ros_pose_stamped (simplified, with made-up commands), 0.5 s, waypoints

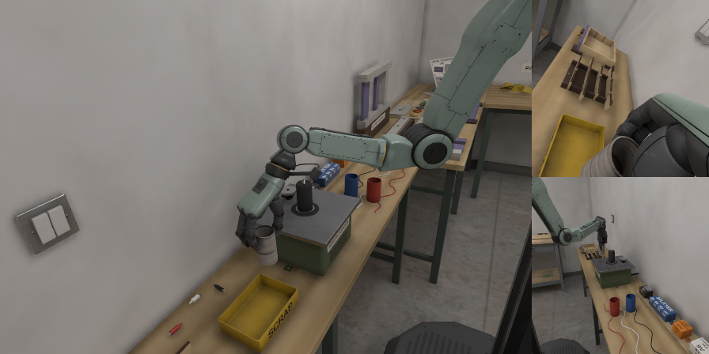R 513 414 988, 0 0 -100, 37 93 0, 45, tips 19 24 148, 30 88 150, 8 87 150, -13 52 68. Camera 82 964 1507, 53 -72 -44, -83 -55 -9
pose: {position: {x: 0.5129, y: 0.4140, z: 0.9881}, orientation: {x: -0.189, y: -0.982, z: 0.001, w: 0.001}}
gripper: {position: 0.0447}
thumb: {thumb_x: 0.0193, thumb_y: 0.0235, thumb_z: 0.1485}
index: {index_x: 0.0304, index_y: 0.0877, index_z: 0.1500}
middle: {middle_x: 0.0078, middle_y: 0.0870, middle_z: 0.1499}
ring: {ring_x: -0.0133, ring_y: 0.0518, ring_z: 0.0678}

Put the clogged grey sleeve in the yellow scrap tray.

pose: {position: {x: 0.5072, y: 0.4800, z: 0.9306}, orientation: {x: -0.185, y: -0.983, z: -0.004, w: -0.004}}
gripper: {position: 0.0300}
thumb: {thumb_x: 0.0210, thumb_y: 0.0526, thumb_z: 0.1414}
index: {index_x: 0.0289, index_y: 0.0726, index_z: 0.1467}
middle: {middle_x: 0.0072, middle_y: 0.0732, middle_z: 0.1455}
ring: {ring_x: -0.0133, ring_y: 0.0519, ring_z: 0.0678}
